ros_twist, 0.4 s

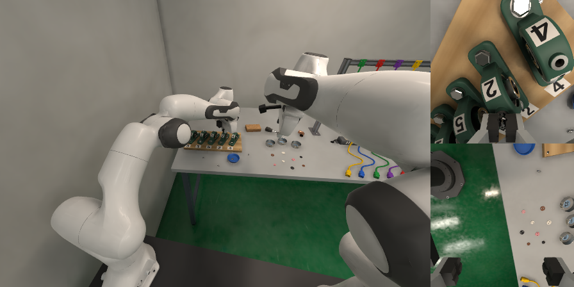R 538 -138 337, 9 12 -99, 99 -7 8, 80. L 808 130 100, 0 0 -100, -72 -69 0, 6. Camera -80 16 725, 76 15 -64, 19 -98 0

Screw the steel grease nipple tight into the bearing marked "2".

right_twist: {linear: {x: 0.000, y: 0.000, z: 0.000}, angular: {x: 0.00, y: 0.00, z: 0.00}}
right_gripper: {position: 0.080}
left_twist: {linear: {x: 0.000, y: 0.000, z: 0.000}, angular: {x: 0.00, y: 0.00, z: -0.01}}
left_gripper: {position: 0.014}
